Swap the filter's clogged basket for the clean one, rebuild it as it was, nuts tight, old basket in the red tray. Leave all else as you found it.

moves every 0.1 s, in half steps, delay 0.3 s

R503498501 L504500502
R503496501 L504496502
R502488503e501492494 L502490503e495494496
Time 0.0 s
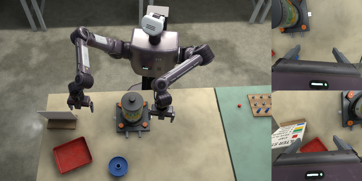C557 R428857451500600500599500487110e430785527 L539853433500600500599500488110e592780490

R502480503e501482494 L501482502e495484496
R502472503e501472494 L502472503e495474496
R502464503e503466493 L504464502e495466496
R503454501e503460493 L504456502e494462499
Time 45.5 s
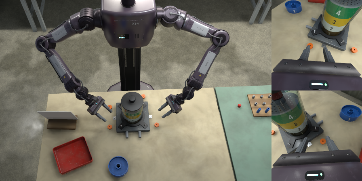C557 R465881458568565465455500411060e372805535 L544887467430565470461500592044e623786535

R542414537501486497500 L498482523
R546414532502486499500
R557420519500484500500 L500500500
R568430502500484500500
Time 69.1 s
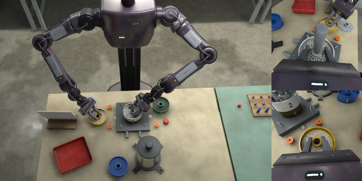C557 R446903463566564460448500414031e371802534 L497888465429565473465500594051e605802510

L500498500500500500468
hold
L499482503
L501456502
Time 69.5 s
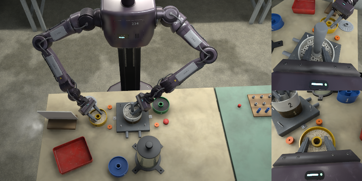C557 R446903463566564460448500414050e371802533 L497889465428564473465500594031e605803510

R493488507 L501426502
R481468515 L501404502e523454502
R487450520501498502500 L501392502e524448504
R511442524503494505500 L501392502e520452506
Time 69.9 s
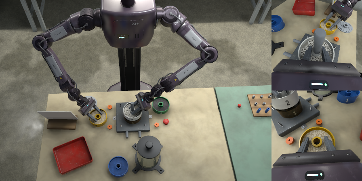C557 R446903463566564460448500414050e371802533 L497884465429565473465500594031e607801510

R544448517504490510500 L502392503e519454507
R577468506505488511500 L507392503
R595482501505486511500 L529412505
R602484500505486511500e526544455 L564446512500498500500
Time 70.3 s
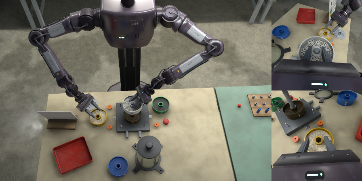C557 R445894466566565462450500413050e368794536 L497862465429565473465500594031e612790512

R601484502506486513500 L590478519
R601484502504486514500 L601502521498498501500
R598486502506486513500 L604518522
R597486500505486511500 L603522520500498500500
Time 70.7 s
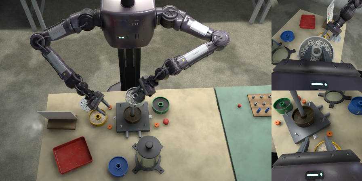C557 R463889467563572471459500409050e371799530 L504844466429565473464500593031e619781520

R590494500505488511500 L602522519
R577510499504490510500 L601522521500498500500
R557526497503494505500 L588518520
R538538497501496502500 L567514517500498500500
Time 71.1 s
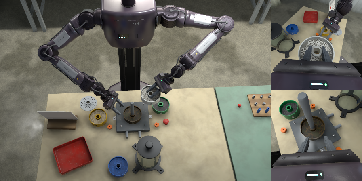C557 R485886467558579480469499405050e382811517 L526847471429564471463500593031e626777542

R524542497 L540508510
R515540498 L515502505
R511528498
R504512500
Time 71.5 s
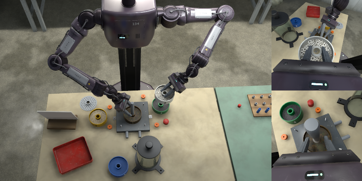C557 R499891466555582485474500403050e394818509 L546851475429564470461500592031e626772557

hold
hold
hold
hold
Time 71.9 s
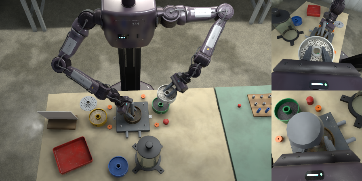C557 R502897465555582485474500403050e397821508 L548852475430564470461500592031e626772558

L496498500
hold
hold
hold
R497498502500500500460
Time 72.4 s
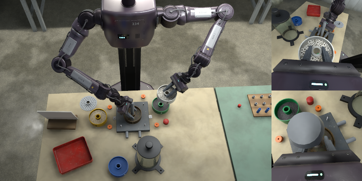C557 R502897465555582485474500403050e397821508 L548852475430564470461500592031e626772558

R497498502500500500460
R498498501500500500460
hold
R499500503500500500460
R499500503500500500468
R499494503
R499470503
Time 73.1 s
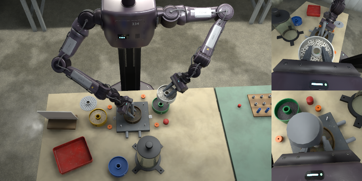C557 R502897465555582485474500403032e397821508 L548852475430564470461500592031e626772558

R497440502
R497414502
R498396501499500498500
R497390502
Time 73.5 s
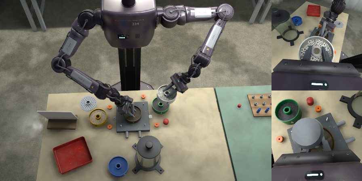C557 R502893465555582486474500403031e396819507 L548852475430564470461500592031e626772558

R498390501
R498392501
R496392500
R486398492500504500500
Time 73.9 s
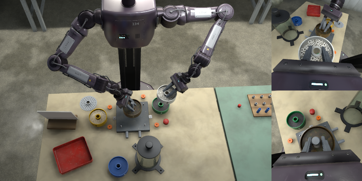C557 R502874465556582485474500403031e394814504 L548852475430564470461500592031e626772558

R468414480500508500500
R445460461500514500500
R424508447500520500500
R415534440499522498500
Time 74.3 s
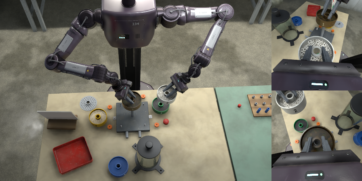C557 R500849464555582484472500404031e392804498 L548852475429564470461500592031e626772558

R415540440499522498500
R417542444500522500500
R418540441500522500500 L499498503
R418540441500522500500
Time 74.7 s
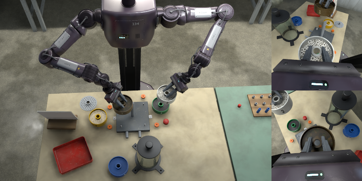C557 R486849454553582477460500408031e385802504 L548852475430564470461500592031e626772558

R416540442500522500500
R416540442498522501500
R415542445498524501500
R417540444500522500500
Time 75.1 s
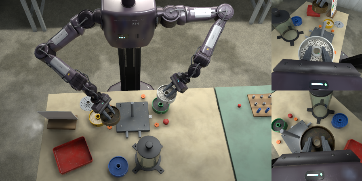C557 R468859440548582469446501416031e379800511 L548852475430564470461500592031e626772558

R416540442500522500500
R417540444498522501500
R418540445498522501500
R417540444500522500500
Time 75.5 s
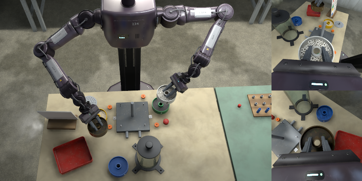C557 R450868427542582461432501427031e377800514 L548852475430564470461500592031e626772558

R417540444500522500500
R419538443498524501500
R421538446498522501500
R434540456500518500500
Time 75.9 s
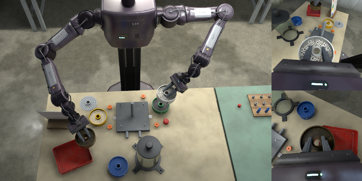C557 R429879412534582454420501440031e381803511 L548852475430564470461500592031e626772558

R452538469500514500500
R474522485
hold
hold
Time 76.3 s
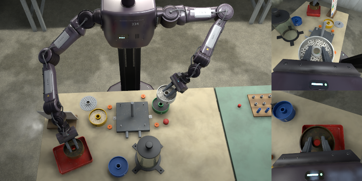C557 R415887401528582450412501452031e385806507 L547852475430565470461500592031e626772558

hold
hold
hold
R503498501
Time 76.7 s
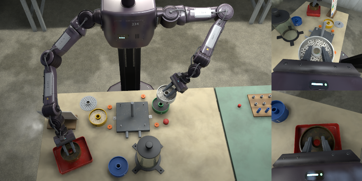C557 R412890399526582449411500455031e387807505 L547852475430564470461500592031e626772558

hold
hold
hold
R501512502
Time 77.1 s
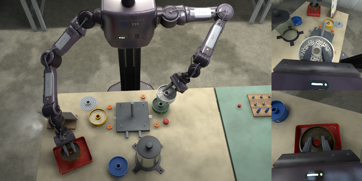C557 R412891399526582449411500455031e387807505 L547852475430564470461500592031e626772558

R501528502
R501538502
R499538503
R501536502
R499528503
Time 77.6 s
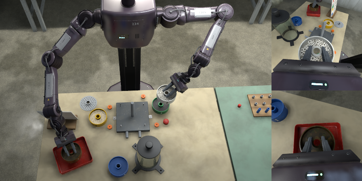C557 R412895399526582449411500455031e390809504 L547852475430564470461500592031e626772558

R499514503
hold
R500502504
hold
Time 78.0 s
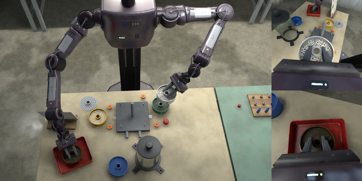C557 R412902398526582449411500455031e393811502 L548852475430564470461500592031e626772558

R500502504500500500519
hold
hold
hold
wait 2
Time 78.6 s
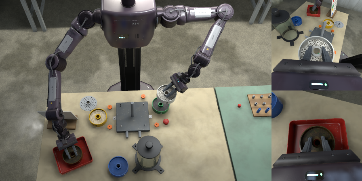C557 R412902399526582449411500455031e393811502 L548852475430564470461500592031e626772558

R499496506
R495476515
R494450520
R513438520496504498500
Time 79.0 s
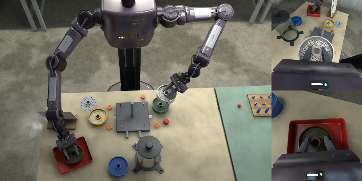C557 R412902399526582449411500455050e393811502 L548852475430564470461500592031e626772558

R543444515493508497500
R575468500491508496500
R596490484491510496500
R604502477491512496500
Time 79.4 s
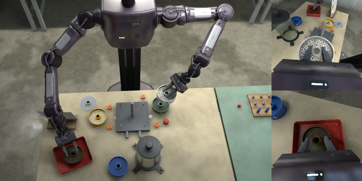C557 R413894402526581448410500456050e386808508 L547852475430564470461500592031e626772558

R602502478489512498500
R601502481488512496500
R601500481488512496500
R601500481489512498500
